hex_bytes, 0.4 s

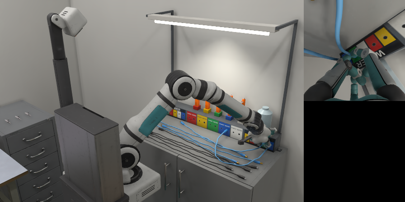R 541 821 1354, 44 75 50, 50 -67 56, 39, tips 0 28 100, 8 -16 144, 16 22 108, -16 22 108, -8 -15 143. Base. Camera 875, -1 39 92, 100 3 0

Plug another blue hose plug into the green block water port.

8016C07A17F37FD7FDC0F800800800800800800800800800800800800800800800808800804
